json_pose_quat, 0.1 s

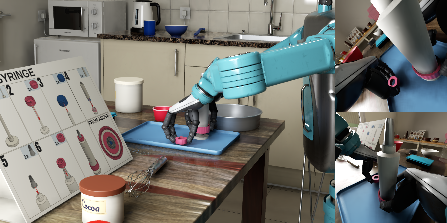R 469 37 39, -10 60 -79, 99 17 1, 30, tips 16 15 125, 17 75 125, 6 45 63. L 512 125 24, 0 0 -100, -98 18 0, 28, tips 15 -26 124, 21 -68 125, 5 -70 125. Base. Camera 332 1497 429, 16 -96 -23, -99 -16 1
{"right": {"position": [0.469, 0.037, 0.039], "rotation": [0.243, -0.610, -0.724, -0.210], "gripper": 0.030, "thumb": [0.016, 0.015, 0.125], "index": [0.017, 0.075, 0.125], "middle": [0.006, 0.045, 0.063]}, "left": {"position": [0.512, 0.125, 0.024], "rotation": [0.001, -0.639, 0.769, 0.000], "gripper": 0.028, "thumb": [0.015, -0.026, 0.124], "index": [0.021, -0.068, 0.125], "middle": [0.005, -0.070, 0.125]}, "base": [0.000, 0.000, 0.000]}

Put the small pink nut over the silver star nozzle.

{"right": {"position": [0.469, 0.037, 0.037], "rotation": [0.243, -0.611, -0.724, -0.208], "gripper": 0.014, "thumb": [0.017, 0.043, 0.118], "index": [0.019, 0.049, 0.118]}, "left": {"position": [0.509, 0.119, 0.062], "rotation": [0.001, -0.661, 0.751, 0.000], "gripper": 0.013, "thumb": [0.015, -0.032, 0.122], "index": [0.021, -0.064, 0.124], "middle": [0.005, -0.067, 0.124]}}
